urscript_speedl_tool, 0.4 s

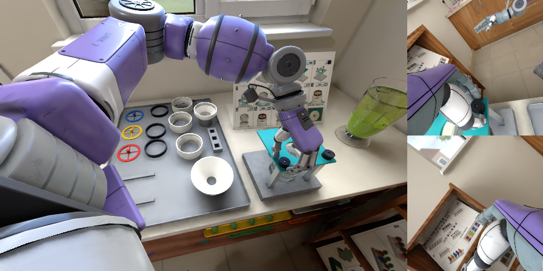R 331 408 -212, 61 0 79, 79 0 -61, 96, tips 15 -12 123, 21 106 124, 4 106 125, -13 107 122. L 205 338 236, -1 100 1, -57 -1 82, 31, tips 16 -24 125, 24 -70 126, 6 -70 125, -10 -40 62. Base. Head 50 46. Camera 502, 0 72 69, 100 0 0

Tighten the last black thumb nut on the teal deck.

speedl(in_tool([0.000, 0.000, 0.000, 0.00, 0.00, 0.00]), a=5) # right
rq_move(0) # right
set_thumb([0.000, 0.000, 0.000]) # right
set_index([0.000, 0.000, 0.000]) # right
set_middle([0.000, 0.000, 0.000]) # right
set_ring([0.000, 0.000, 0.000]) # right
speedl(in_tool([0.002, 0.002, -0.001, -0.02, 0.01, -1.43]), a=5) # left
rq_move(177) # left
set_thumb([0.000, 0.000, 0.000]) # left
set_index([-0.002, 0.004, 0.000]) # left
set_middle([0.000, 0.000, 0.000]) # left
set_ring([-0.002, -0.001, 0.003]) # left
set_base([0.000, 0.000, 0.000])
set_head([0.00, 0.00])
